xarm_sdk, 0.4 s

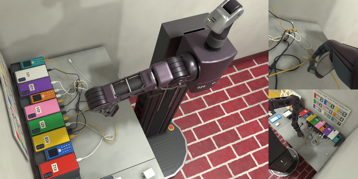R -141 -387 70, -24 -34 -91, -82 58 0, 0, tips 15 29 90, 15 46 92, 5 38 53, -9 36 47, -18 35 42. Base. Camera 569 -668 1450, -44 30 -84, 39 91 12
arm.set_servo_cartesian([-140.8, -387.4, 70.2, -179.9, -24.7, -125.2])
arm.set_gripper_position(0)
arm.move_thumb(14.6, 29.4, 90.1)
arm.move_index(15.5, 46.0, 91.8)
arm.move_middle(5.5, 37.7, 52.7)
arm.move_ring(-8.6, 35.9, 46.6)
arm.move_little(-18.4, 35.3, 42.4)
base.move(0.0, 0.0, 0.0)

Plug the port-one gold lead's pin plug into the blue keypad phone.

arm.set_servo_cartesian([-82.9, -393.1, 88.8, -180.1, -25.0, -118.0])
arm.move_thumb(15.6, 35.5, 87.0)
arm.move_index(16.5, 39.1, 87.7)
arm.move_middle(5.5, 37.7, 52.6)
arm.move_ring(-8.8, 36.1, 46.4)
arm.move_little(-17.9, 34.4, 43.0)
base.move(0.3, 0.1, 0.0)
